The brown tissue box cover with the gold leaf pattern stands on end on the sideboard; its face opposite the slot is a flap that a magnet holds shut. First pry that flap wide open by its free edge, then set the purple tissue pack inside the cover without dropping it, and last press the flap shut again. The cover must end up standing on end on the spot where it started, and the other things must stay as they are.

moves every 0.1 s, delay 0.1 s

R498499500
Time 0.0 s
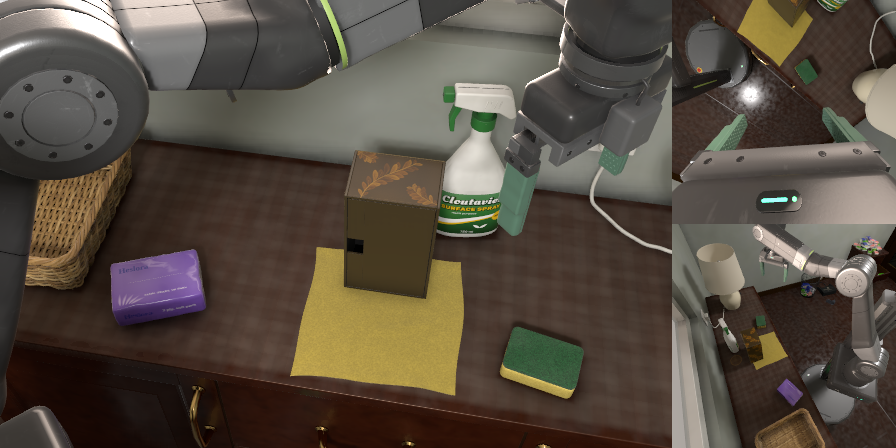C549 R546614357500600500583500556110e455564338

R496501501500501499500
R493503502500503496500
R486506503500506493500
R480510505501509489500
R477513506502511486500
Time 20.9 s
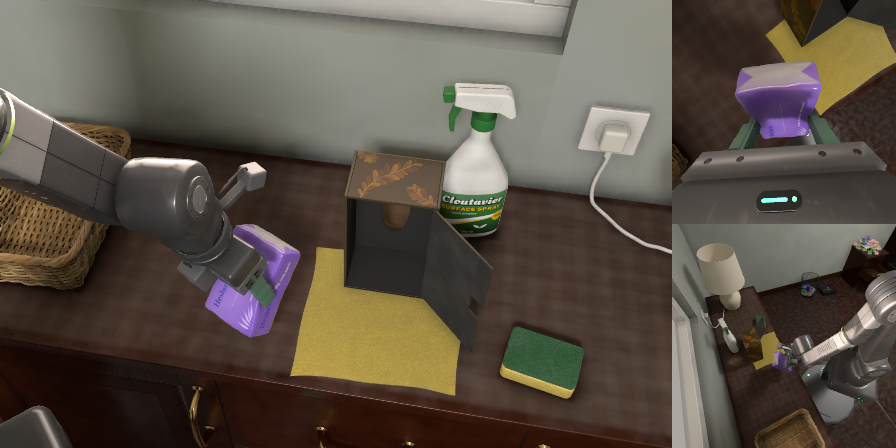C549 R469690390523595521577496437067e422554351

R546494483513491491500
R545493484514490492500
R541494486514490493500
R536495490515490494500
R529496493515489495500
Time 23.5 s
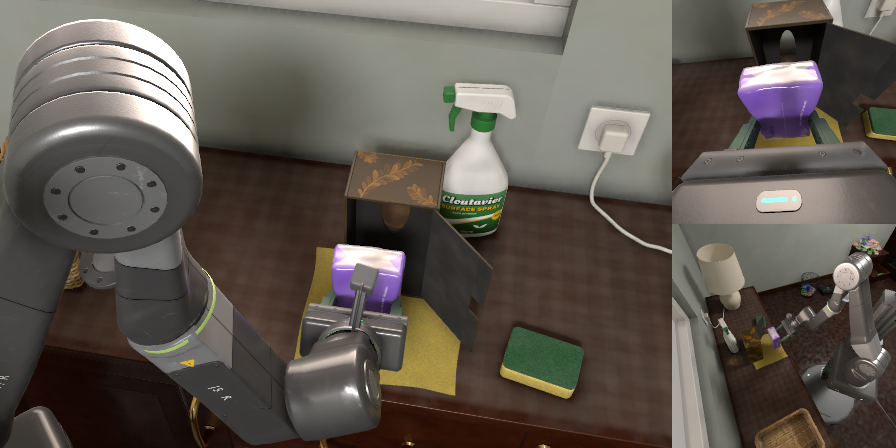C549 R506686381515556582598500482067e465569328

R506513516
R509518521502501499500
R509520525502501499500
R508519526502501499500
R506515525
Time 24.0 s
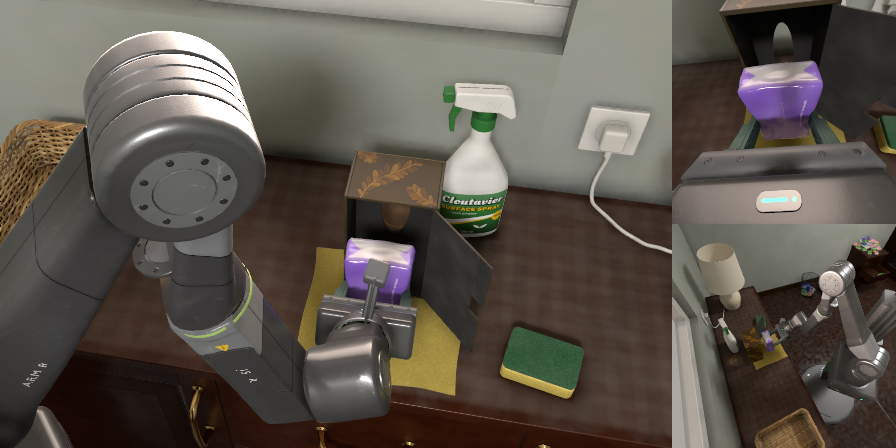C549 R510694389516554583598500482067e471577337

R505511524502500499500
R504506523
R503505522501500500500
R503503520
R502503517
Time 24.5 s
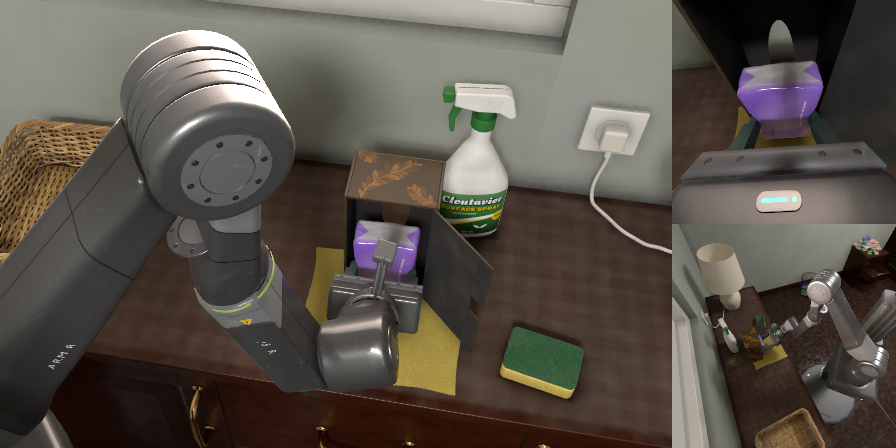C549 R514700403516552584598500482067e475584347

R501503513
R500503510
R500503506
R500502503
hold
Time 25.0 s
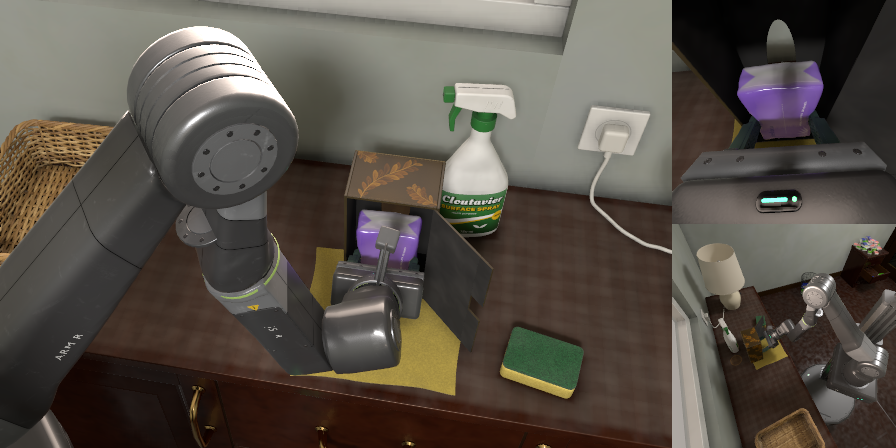C549 R515702409516552584598500481067e475586352

R499500500
hold
hold
R499500500500500500517
hold
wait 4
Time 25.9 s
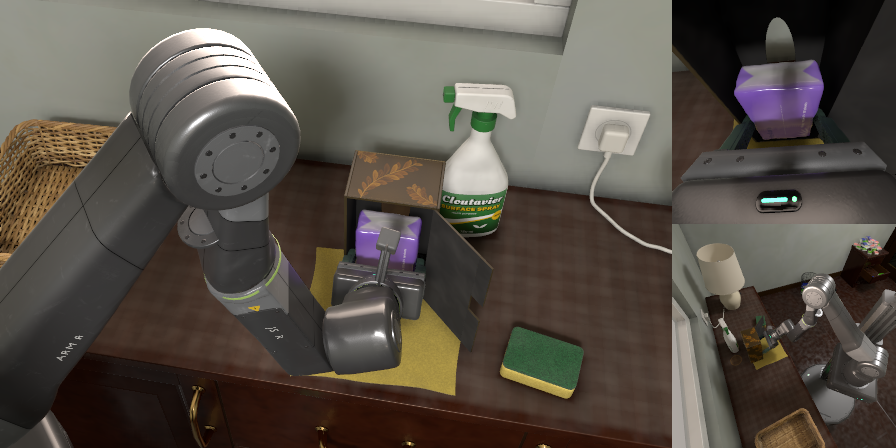C549 R515702409516551584598500481083e475587352

hold
R498499497
R498498494
R497497490
R497497485
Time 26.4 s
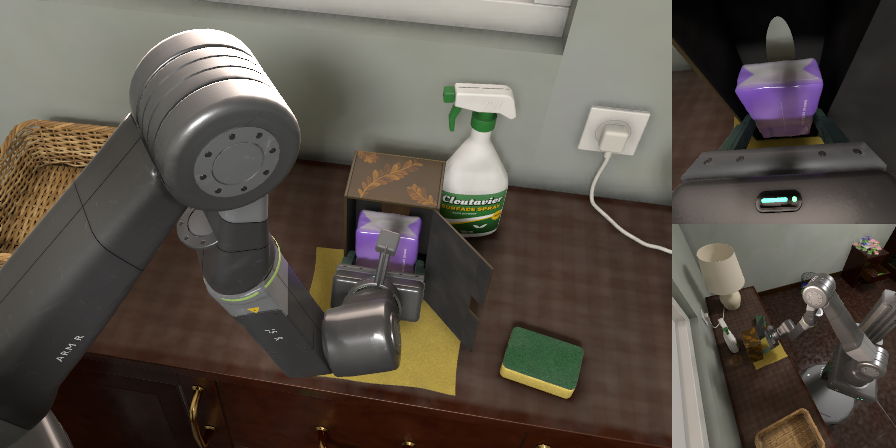C549 R515702408516551584598500481084e475586352

R496494479
R496490474
R496487472
R496487472
R497489478
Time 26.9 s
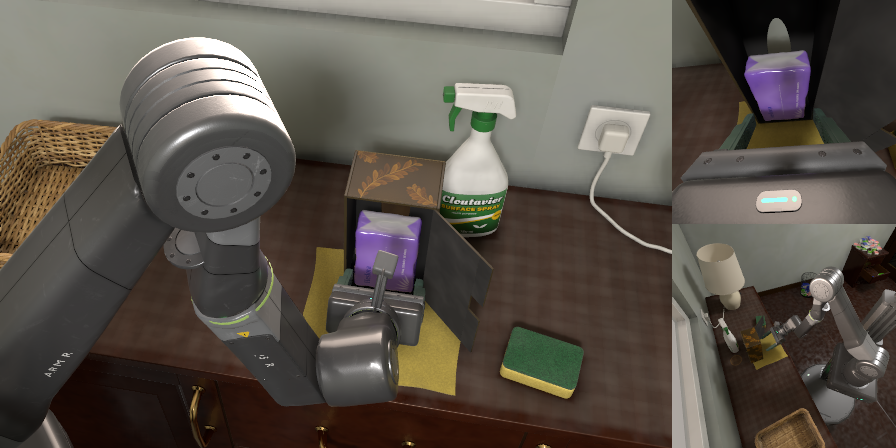C549 R513698396516551584598500481084e475582342

R497493485
R498496494
hold
hold
hold
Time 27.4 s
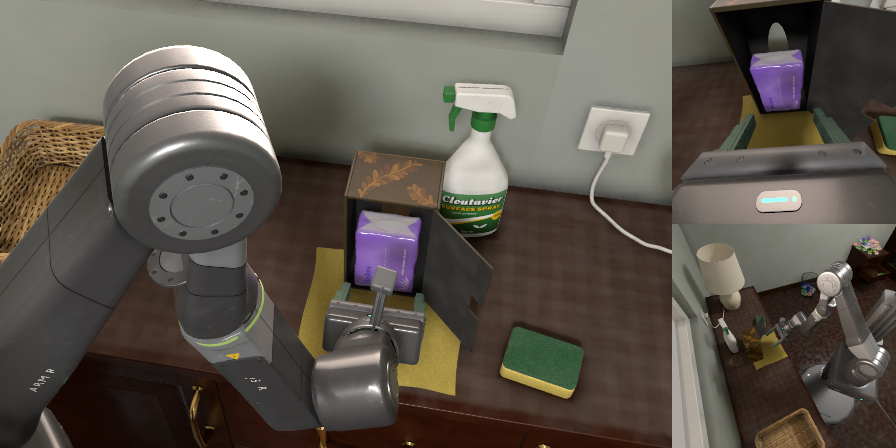C549 R513695389516551584598500481084e474579336

R503497493
R508494486
R516489478
R524485473
R532482475500501500500
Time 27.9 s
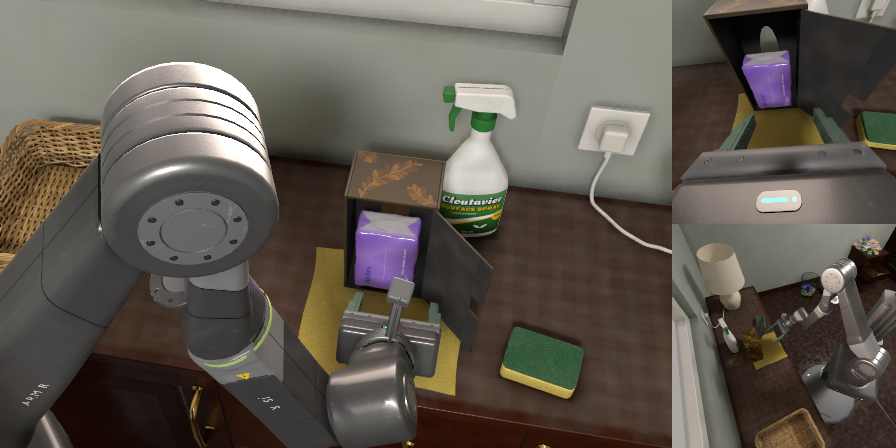C549 R517692384516551584598500481084e474578331

R535481484
R530485500
R523489513
R513494521
R504497521
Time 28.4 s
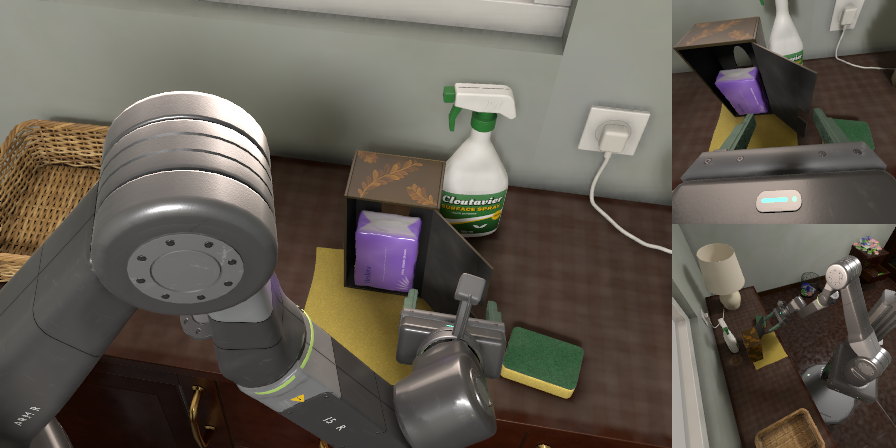C549 R534684380516552584598500481084e475578324

R494499513
R487499503
R479499496
R472499493
R467499493
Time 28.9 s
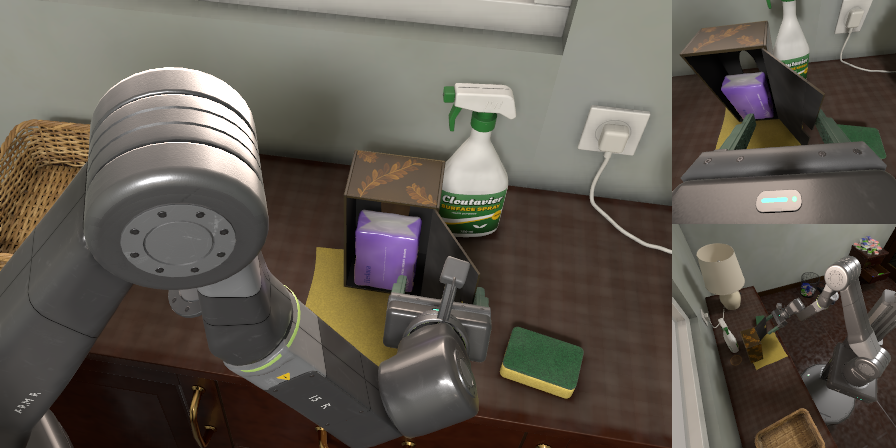C549 R528684383517551584598500480084e473576327

R465500495
R465500500
R465500505
R466499511
R468499516
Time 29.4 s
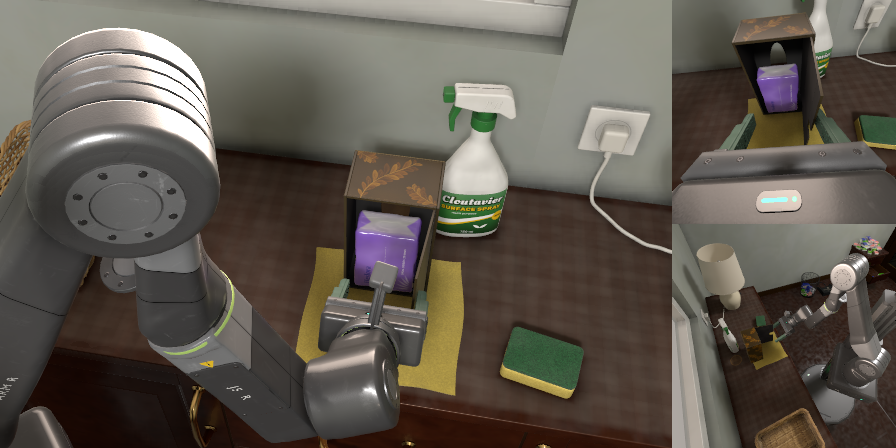C549 R512684383517551584598500480084e467571329

R471499521
R475500525
R480500528
R485499530
R490499527
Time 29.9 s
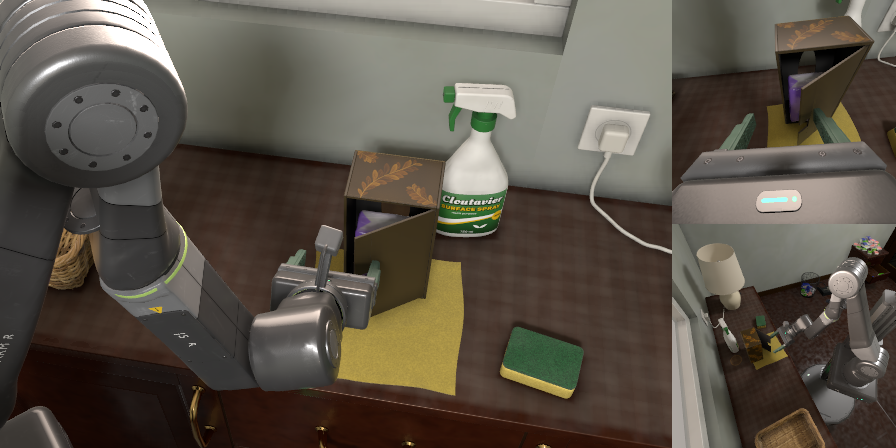C549 R498684396517551584598500480084e460568340

R494499523
R497499518
R499499513
R499500508
R499499505
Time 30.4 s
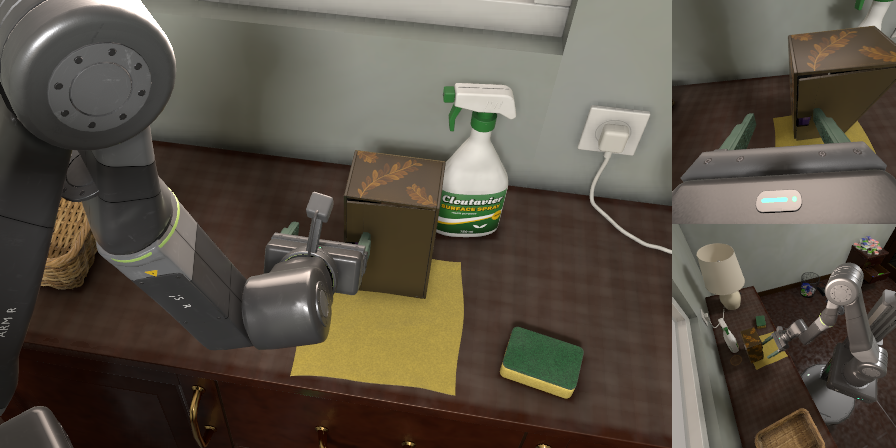C549 R496684406517552584598500480084e456568349

R499499503
hold
hold
hold
hold
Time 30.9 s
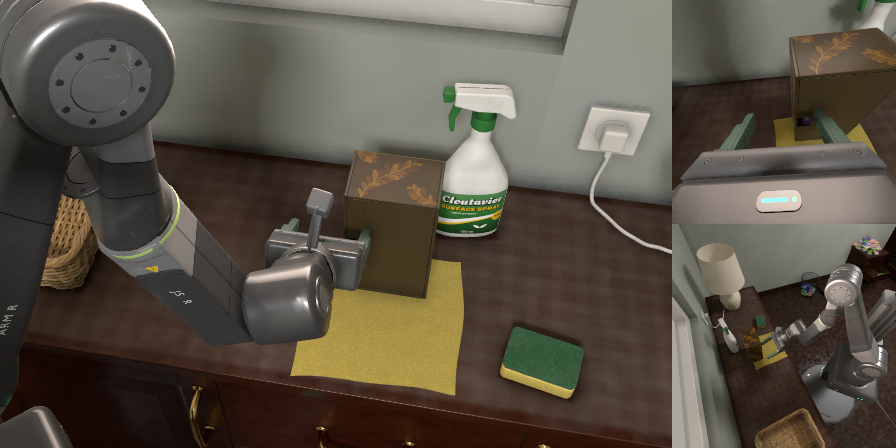C549 R496684407517551584598500480084e456568350

R499499494500500499504
R498497487500500499513
R497495477500500500500
R497494468500500500523
R497494464
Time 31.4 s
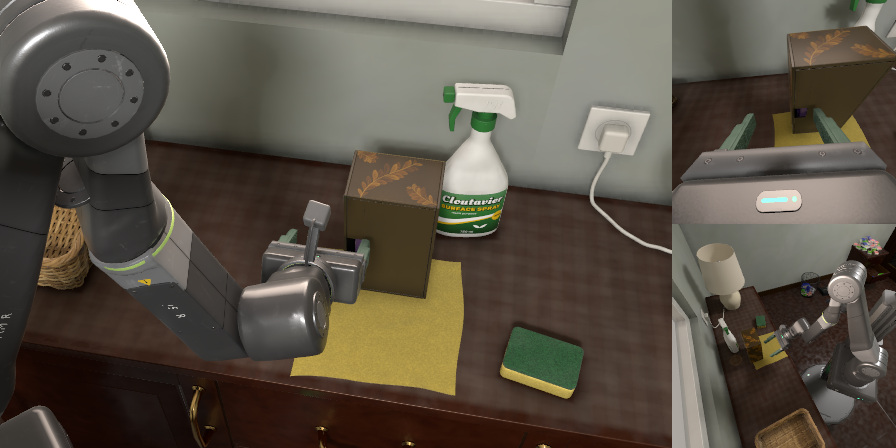C549 R495682400517551584598500480084e456567346

R496494466500500500526
R496495474
R497496483
R498498492
hold
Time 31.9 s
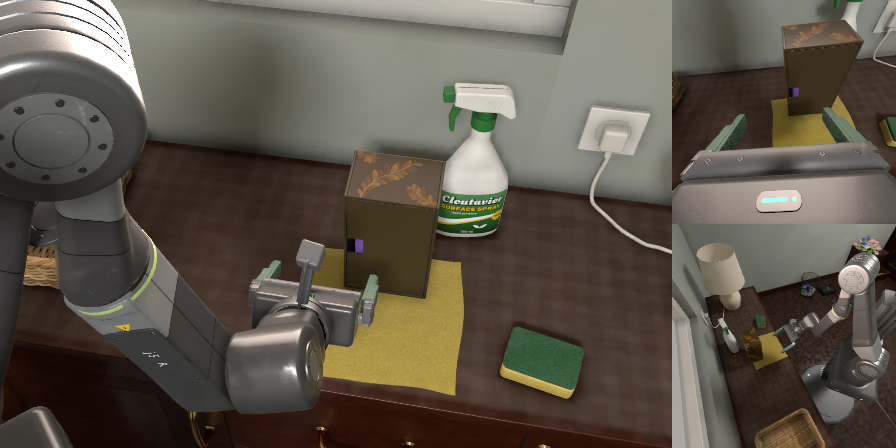C549 R494680386517551584598500480110e456564334

hold
hold
hold
hold
hold
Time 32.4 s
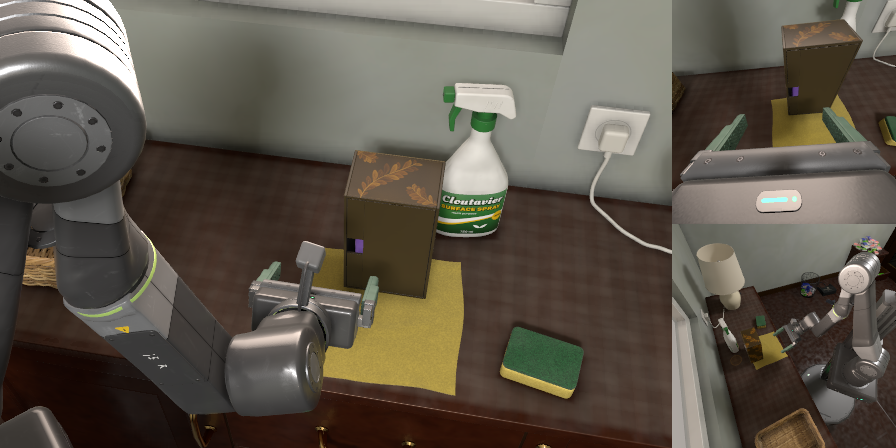C549 R494680386517551584598500480110e456564333

hold
hold
hold
hold
hold
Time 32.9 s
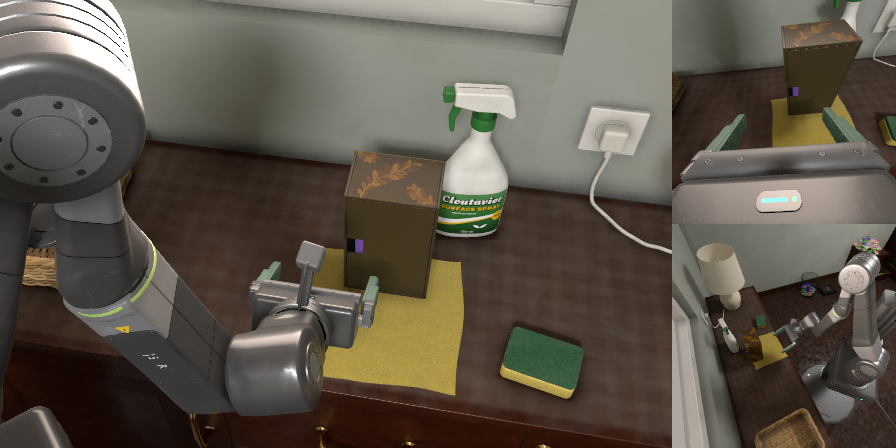C549 R494680386517551584598500480110e456564333

done
